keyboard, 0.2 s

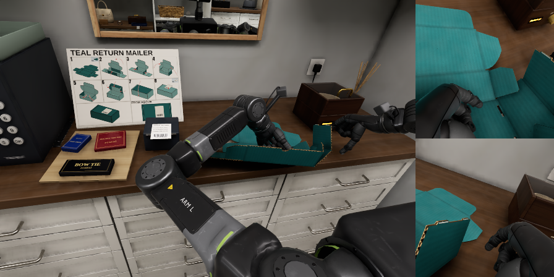R 453 394 579, -36 93 6, -12 -11 99, 51, tips 15 2 125, 15 91 125, 7 43 74, -10 40 66, -21 39 59. L 289 421 537, 69 56 -45, -12 -53 -84, 64, tips 15 7 125, 15 -100 125, 6 -44 74, -10 -41 66, -22 -39 59. Base. Camera 485, 3 58 82, 100 -6 0

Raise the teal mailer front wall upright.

R> d4 r4 s3 x1 L> a15 f4 s9 e4 j2
